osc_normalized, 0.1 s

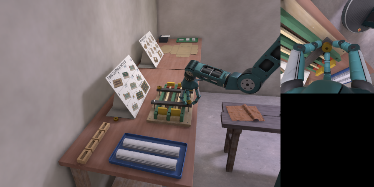R 459 262 92, -1 0 -100, -98 18 1, 35, tips 0 -26 152, 22 13 152, -22 13 152. Base. Camera -500 626 701, 88 -8 -47, -13 -99 -8

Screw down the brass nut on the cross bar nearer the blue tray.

[0.002, 0.003, 0.000, -0.001, -0.002, 0.264, 0.50, 0.000, 0.000, 0.000, 0.000, 0.000, 0.000, 0.000, 0.000, 0.000, 0.000, 0.000, 0.000]
